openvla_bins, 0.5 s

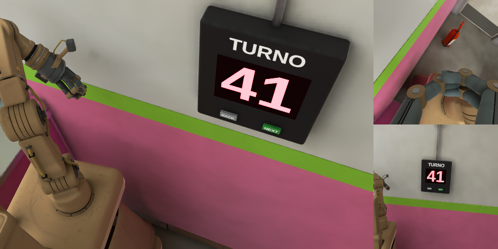R -252 -86 946, 68 50 54, 16 61 -77, 0, tips 0 22 106, 10 12 102, -10 12 102. Camera 1978, -1 -55 -84

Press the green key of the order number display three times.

127 112 103 128 128 128 0 128 129 127 128 128 128 128 128 128
